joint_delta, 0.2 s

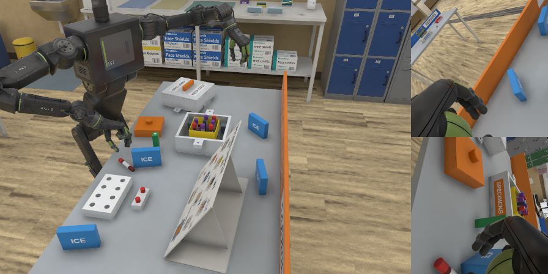R joints 48 84 -85 136 52 -25 -31, 324 -216 78, 46 -4 -89, 9 100 0, 31, tips 15 23 124, 23 70 125, 7 70 126, -10 40 66, -21 39 60. L joints 84 81 -67 111 77 -74 30, 467 389 296, 0 0 -100, -100 0 0, 30, tips 15 -24 125, 23 -69 126, 6 -69 125, -10 -40 66, -22 -39 59. Torso joints 469. Base. Camera 1288 -823 865, -53 63 -57, 77 64 -1

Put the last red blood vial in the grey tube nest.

R462518485488421557527499t500500500i500500500m500500500r500500500l499500499 L500500500500500500500501t500500500m500500500l500500500 B500500500
